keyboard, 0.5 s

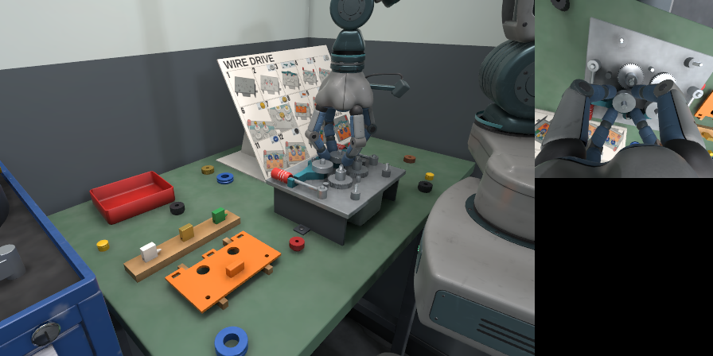R 142 258 618, 0 100 0, -96 0 -29, 41, tips 0 -30 157, 30 0 157, 0 29 157, -29 0 157. Base. Camera 364, -1 45 89, 100 1 0

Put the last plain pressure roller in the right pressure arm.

> d1 r21 x5 thumb 0 5 0 index -5 0 0 middle 0 -4 0 ring 4 0 0
